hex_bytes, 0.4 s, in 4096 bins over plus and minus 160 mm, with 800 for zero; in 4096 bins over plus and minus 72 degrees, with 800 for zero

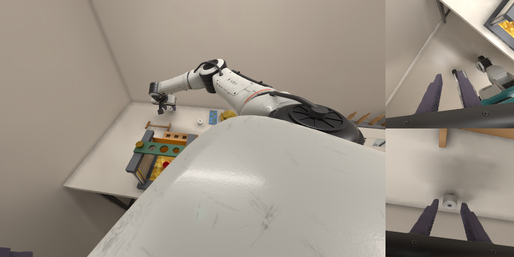R -149 518 686, 8 82 57, -99 0 13, 51. L -285 288 -25, 0 100 0, 80 0 60, 35. Base. Head -57 46. Camera 556, 0 72 69, 100 0 0

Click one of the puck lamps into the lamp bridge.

82780084380080080099C800800800800800800BAB800800800800800
